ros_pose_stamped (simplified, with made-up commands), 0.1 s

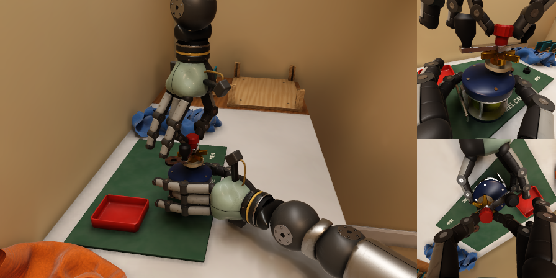R 589 -235 153, 0 1 -100, 64 77 1, 20, tips 0 -20 144, 23 82 144, 0 18 146, -23 79 145. L 585 -213 70, 81 -59 -8, -59 -81 1, 80, tips 0 53 145, 23 -77 145, 0 -45 146, -23 -77 145. Base. Camera 486 369 447, 10 -89 -44, -99 -13 3
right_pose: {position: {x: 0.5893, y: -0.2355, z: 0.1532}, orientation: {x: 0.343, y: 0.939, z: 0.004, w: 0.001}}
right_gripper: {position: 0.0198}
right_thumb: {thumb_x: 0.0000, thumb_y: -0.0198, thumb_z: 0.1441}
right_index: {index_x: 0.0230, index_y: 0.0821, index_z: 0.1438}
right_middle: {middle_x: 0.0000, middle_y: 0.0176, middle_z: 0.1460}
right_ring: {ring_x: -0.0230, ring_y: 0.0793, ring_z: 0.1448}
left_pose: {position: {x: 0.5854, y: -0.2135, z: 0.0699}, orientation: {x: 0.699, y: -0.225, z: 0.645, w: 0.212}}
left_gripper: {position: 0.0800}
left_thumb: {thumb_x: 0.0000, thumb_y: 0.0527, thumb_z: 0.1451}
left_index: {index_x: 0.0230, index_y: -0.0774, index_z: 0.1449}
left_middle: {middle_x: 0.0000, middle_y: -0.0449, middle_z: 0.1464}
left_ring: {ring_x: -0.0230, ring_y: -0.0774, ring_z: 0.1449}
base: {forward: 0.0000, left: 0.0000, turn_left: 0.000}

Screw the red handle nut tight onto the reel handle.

right_pose: {position: {x: 0.5893, y: -0.2340, z: 0.1519}, orientation: {x: 0.331, y: 0.944, z: 0.004, w: 0.001}}
right_gripper: {position: 0.0202}
right_thumb: {thumb_x: 0.0000, thumb_y: -0.0196, thumb_z: 0.1439}
right_index: {index_x: 0.0230, index_y: 0.0826, index_z: 0.1435}
right_middle: {middle_x: 0.0000, middle_y: 0.0181, middle_z: 0.1463}
right_ring: {ring_x: -0.0230, ring_y: 0.0796, ring_z: 0.1446}
left_pose: {position: {x: 0.5853, y: -0.2134, z: 0.0697}, orientation: {x: 0.699, y: -0.224, z: 0.646, w: 0.208}}
left_gripper: {position: 0.0650}
left_thumb: {thumb_x: 0.0000, thumb_y: 0.0112, thumb_z: 0.1380}
left_index: {index_x: 0.0230, index_y: -0.0775, index_z: 0.1449}
left_middle: {middle_x: 0.0000, middle_y: 0.0102, middle_z: 0.1264}
left_ring: {ring_x: -0.0230, ring_y: -0.0775, ring_z: 0.1449}
